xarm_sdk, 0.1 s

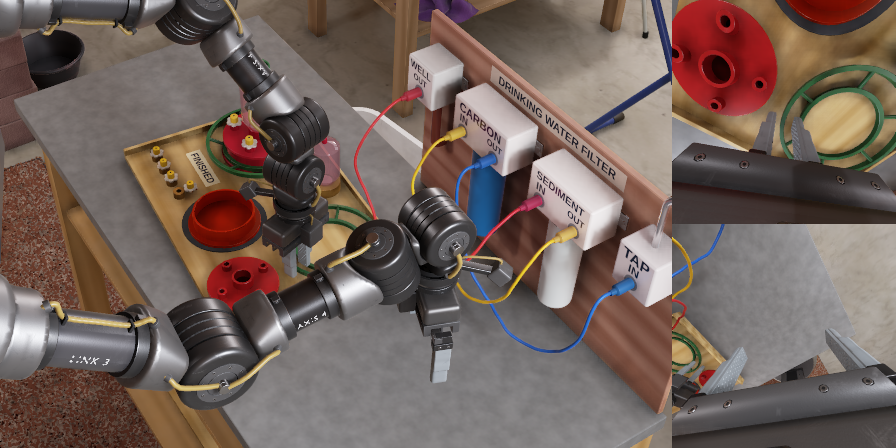R 647 -89 239, 0 0 -100, 0 -100 0, 110. L 525 268 36, 0 0 -100, 78 63 0, 23. Camera 354 -1004 1388, 13 70 -70, 98 -18 0
right.set_servo_cartesian([646.7, -89.0, 238.5, 180.0, 0.0, 0.0])
right.set_gripper_position(850)
left.set_servo_cartesian([524.6, 268.2, 36.2, 180.0, -0.1, 129.0])
left.set_gripper_position(178)

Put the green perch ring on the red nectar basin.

right.set_servo_cartesian([646.5, -89.0, 238.6, 180.0, 0.0, 0.0])
left.set_servo_cartesian([524.0, 268.8, 29.4, 179.9, -0.1, 129.0])
